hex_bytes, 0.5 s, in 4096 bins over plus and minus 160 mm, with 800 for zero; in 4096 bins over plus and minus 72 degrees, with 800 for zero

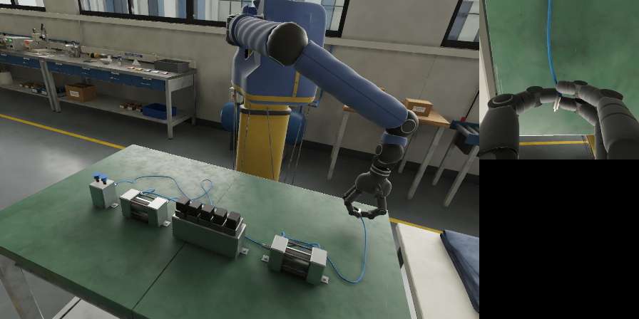R 483 583 752, -9 100 1, -94 -9 32, 0, tips 0 -14 158, 15 5 159, -15 11 160. Base. Camera 1473, 3 46 89, 100 -8 0

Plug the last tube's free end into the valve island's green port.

945B6A6A0A0A8ADAFBFFF8007D582880082682080082B825800800800
